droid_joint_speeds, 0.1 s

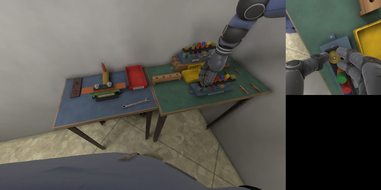R joints 126 39 -124 123 -68 19 166, 637 -204 108, -1 0 -100, 100 5 -1, 15, tips 0 -20 176, 15 15 177, -15 20 178. Torso joints 548. Base. Camera 126 15 555, 57 16 -80, 27 -96 0

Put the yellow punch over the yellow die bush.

[0.00, 0.00, 0.00, 0.00, 0.00, 0.00, 0.00, 0.88, 0.000, -0.015, 0.001, 0.000, 0.012, 0.000, 0.000, 0.014, 0.000, 0.000, 0.000, 0.000, 0.00]
